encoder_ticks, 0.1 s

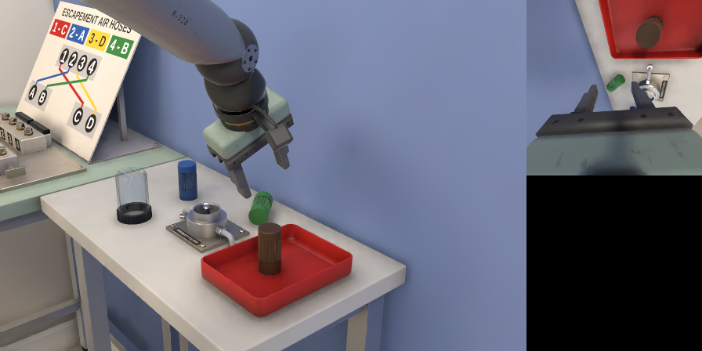R joints 37 32 47 100 -20 31 -72, 647 34 112, 44 22 -87, -90 11 -42, 62. Torso joints 415. Camera 130 -588 444, 59 71 -38, 77 -64 0
2467,2408,2585,3184,1826,2404,1230,62,415

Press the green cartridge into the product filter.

2471,2417,2589,3187,1870,2373,1280,62,415
